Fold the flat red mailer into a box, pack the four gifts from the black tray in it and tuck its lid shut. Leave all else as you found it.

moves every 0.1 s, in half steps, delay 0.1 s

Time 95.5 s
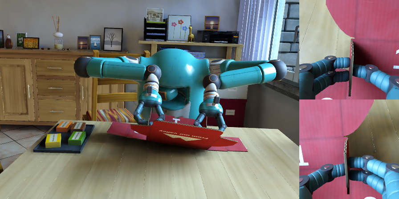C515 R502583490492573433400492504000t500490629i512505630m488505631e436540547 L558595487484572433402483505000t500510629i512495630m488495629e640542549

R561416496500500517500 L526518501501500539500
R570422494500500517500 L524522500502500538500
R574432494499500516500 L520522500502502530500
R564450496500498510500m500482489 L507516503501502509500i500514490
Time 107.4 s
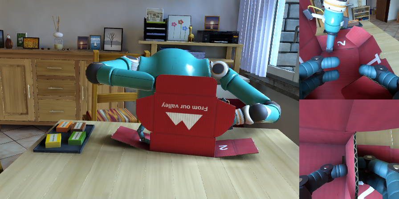C515 R502605489482591463402484508000t500490628i512507630m488505631e445549542 L547590506404526509514519597029t500524630i512478631m488478631e643590563

hold
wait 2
L500492497
L503484498
L512476496500504500500
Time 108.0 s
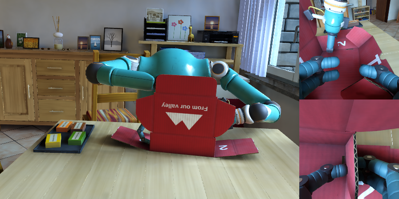C515 R502605489482591463402484508000t500490628i512507630m488505631e445549542 L547589506404526508514520597029t500524630i512478631m488478631e643590563

L519476496503508500500
L521480495506510501500
L521488495507510500500
L512494496
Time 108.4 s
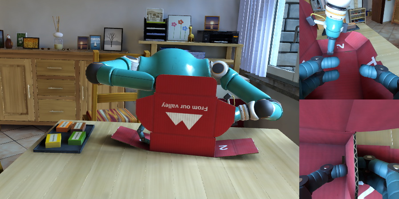C515 R502605489482591463402484508000t500490628i512507630m488505631e445549542 L552584506405526516520516597029t500524630i512478631m488478631e643587560

L503498498
hold
hold
L501500502 B500501499
R501510502 L503500505500498500500 B502502497
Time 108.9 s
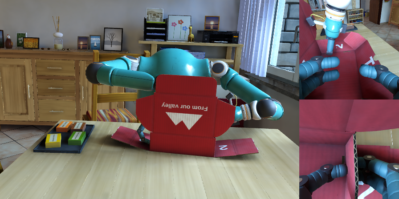C515 R502605489482591463402484508000t500490628i512507630m488505631e445549542 L552584506405526516521516596029t500524630i512478631m488478631e643587560

R506510505501496502500 L506500508500496500500 B503505493
R509510506503494500500 L507502510500496500500 B505507489
R510510507504494502500 L509502516500494500500 B506509486
R511510509502494503500 L510502520500494500500 B508511484
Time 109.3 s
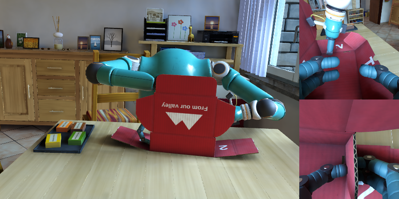C515 R502605489482591464402484508000t500490628i512507630m488505631e445549542 L553584506405526516521516597029t500524630i512478631m488478631e647587558

R513510511501492502500 L510500520500494500500 B508512483
R514510510503492500500t500509496m500488491 L511500519500494500500 B508512482
R513510511503492500500 L511500522500492500500 B508511483
R513510511501494502500 L510500520500492500500 B508511484
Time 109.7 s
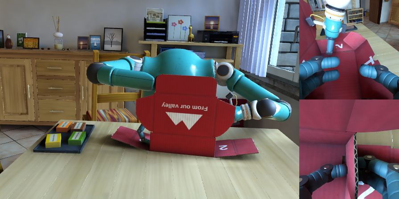C515 R502605489482591463402484508000t500490628i512507630m488505631e446549543 L553584506405526516521516597029t500524630i512478631m488478631e653587554

R510510507501494502500 L507502517 B507510486
R509510506 L508500511500496500500 B506508488
R506510505504496502500 L506500508 B504505492
L502500506 B502503495
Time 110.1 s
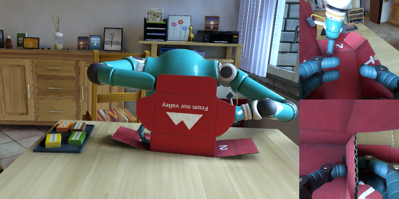C515 R502605489482591464402484508000t500490628i512507630m488505631e446549543 L553584505405526516521516596029t500524630i512478631m488478631e656586550

hold
hold
hold
R500502500500506500500 L499504498
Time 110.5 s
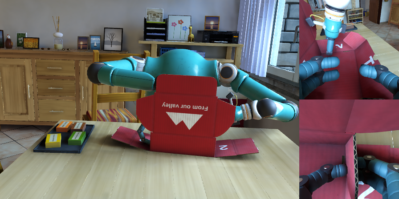C515 R502605489482591464402484508000t500490628i512507630m488505631e446549544 L553584506405526517521516596029t500524630i512478631m488478631e657586550

R503506500501512502500 L500510497498500501500
R503512500502510503500 L500514497498498501500
R501518502502506503500 L500514497498498501500
R498518501 L499514498
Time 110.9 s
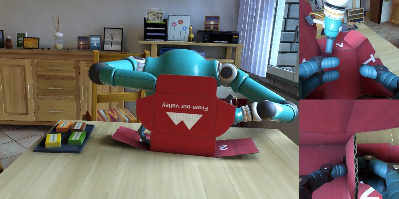C515 R503606489479591465402484515000t500490628i512506630m488505631e448550543 L553586505405526516520517596029t500524630i512478631m488478631e656588551

R498520501501502502500 L499514496
L500512493
R497518500504500502500 L499510488
L496504481
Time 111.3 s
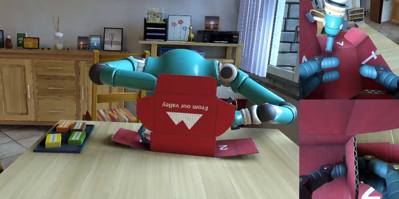C515 R503606489479591464403484516000t500490628i512506630m488505631e448550543 L553588504405526515520518596029t500524630i512478631m488478631e656589551

L494502475
L494504475t500499500
L497506478
L498506484
